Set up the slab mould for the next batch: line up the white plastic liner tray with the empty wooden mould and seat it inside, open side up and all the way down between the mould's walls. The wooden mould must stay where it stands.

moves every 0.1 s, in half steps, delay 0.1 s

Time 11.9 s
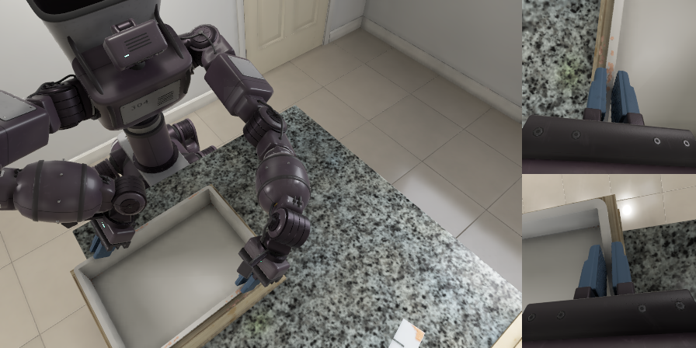C554 R404703339449576460438500579010e349634347 L491703319449576460438501579011e503685423

L499506502
R500502500
hold
hold
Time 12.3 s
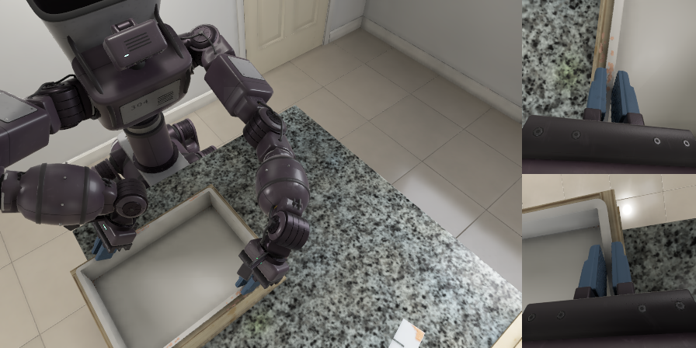C554 R404706340449576460438500579010e350635347 L491705319449576460438501579011e502686423

R500498500
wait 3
R500500500500500500514 L499502502500500500514
hold
hold
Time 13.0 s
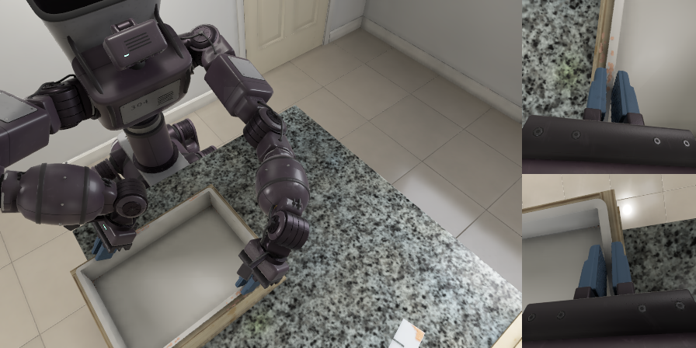C554 R404706339449576460438500578011e350635347 L490705320449576459438501579016e503686423

hold
hold
hold
R500494500 L500496500
R500480500 L502480501
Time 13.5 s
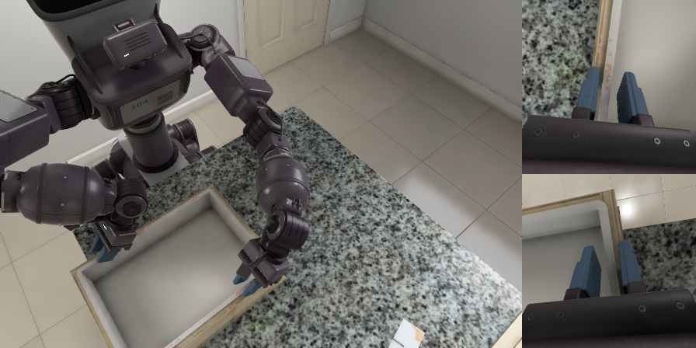C554 R404706340449576460438500579024e350635347 L490705320449576459438501579025e502686423

R503460503500500500519 L503460503500500500519
R508440509 L509438508
R514428511500500500540 L514426511500500500540
R523426516500500500540e507466514 L523426516500500500540
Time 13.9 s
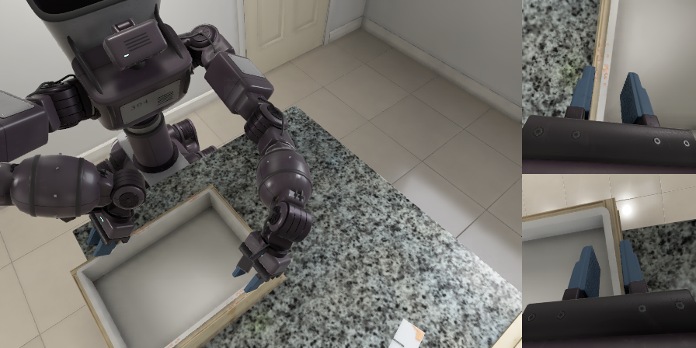C554 R405696341449576460438500578034e348633348 L491696321449576459438501579040e503682423

R526434519500500500540e517466517 L527434520500500500540
R525448520500500500539 L526448522500502500533
R520468514 L518468515
R512486505 L509486505
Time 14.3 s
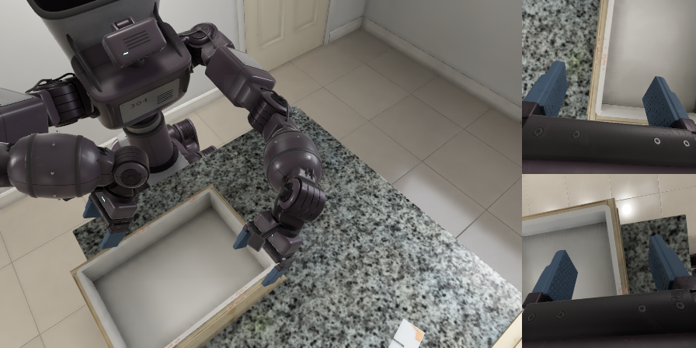C554 R410683345449576460438500578092e351626351 L497683325449576460439501579094e506674425

hold
hold
hold
hold
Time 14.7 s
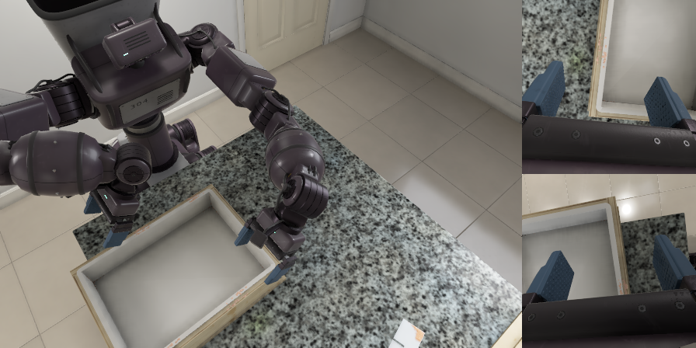C554 R411682345449576460438500578094e352625351 L497681325449576460439501579094e507673426

hold
L500500500
hold
hold
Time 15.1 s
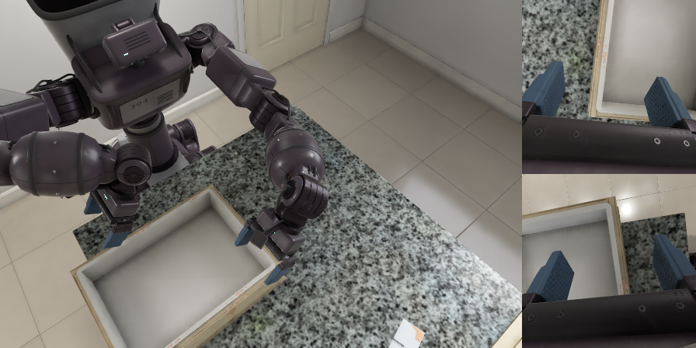C554 R411682345449576460438500578094e352625351 L497682325449576460439500579094e507673426

hold
R500500500
hold
L500500500
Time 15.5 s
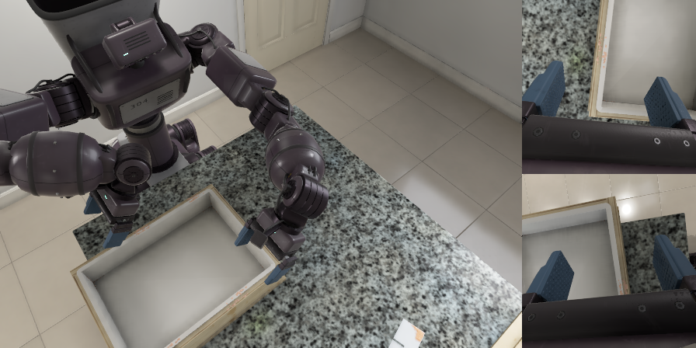C554 R411682345449576460438500578094e352625351 L497682325449576460439500579094e507673426

hold
hold
hold
hold
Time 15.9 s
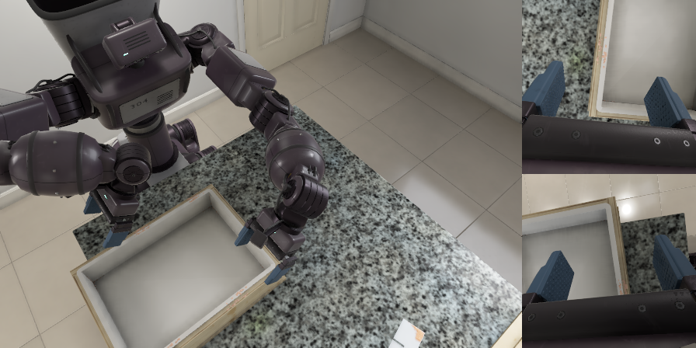C554 R411682345449576460438500578094e352625351 L497682325449576460439500579094e507673426

done
